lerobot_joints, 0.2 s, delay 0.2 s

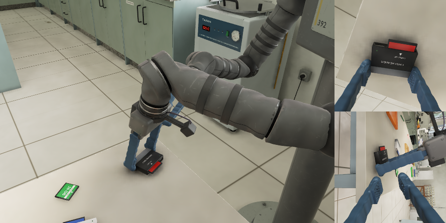R joints 16 16 -28 108 -147 48 -123, 592 18 68, 63 72 -27, 18 20 96, 30. L joints 62 21 -56 71 91 -102 24, 680 110 21, 19 -20 -96, 73 69 0, 68. Camera 726 647 492, -18 -82 -54, -98 22 -1
{"right_j1.pos": 16.1, "right_j2.pos": 16.5, "right_j3.pos": -28.2, "right_j4.pos": 107.7, "right_j5.pos": -147.1, "right_j6.pos": 47.9, "right_j7.pos": -123.2, "right_grip.pos": 24, "left_j1.pos": 61.9, "left_j2.pos": 20.8, "left_j3.pos": -56.3, "left_j4.pos": 70.6, "left_j5.pos": 91.2, "left_j6.pos": -102.0, "left_j7.pos": 24.0, "left_grip.pos": 55}

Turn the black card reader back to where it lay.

{"right_j1.pos": 16.1, "right_j2.pos": 16.5, "right_j3.pos": -28.2, "right_j4.pos": 107.7, "right_j5.pos": -147.1, "right_j6.pos": 47.9, "right_j7.pos": -123.2, "right_grip.pos": 24, "left_j1.pos": 61.9, "left_j2.pos": 20.7, "left_j3.pos": -56.3, "left_j4.pos": 70.4, "left_j5.pos": 91.2, "left_j6.pos": -102.0, "left_j7.pos": 23.4, "left_grip.pos": 73}
